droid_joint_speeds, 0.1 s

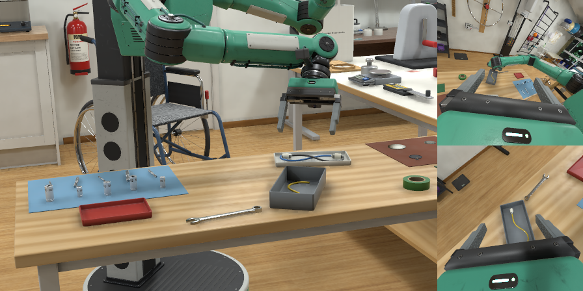R joints 69 50 -80 90 -138 108 124, 629 -471 160, 2 -67 -74, -100 -3 0, 110. L joints 65 32 -38 104 -67 61 -16, 572 21 514, -1 -98 -21, -97 -5 25, 110. Torso joints 701. Camera 1033 -1977 540, -37 89 -26, 93 37 -4

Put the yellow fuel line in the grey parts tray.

done
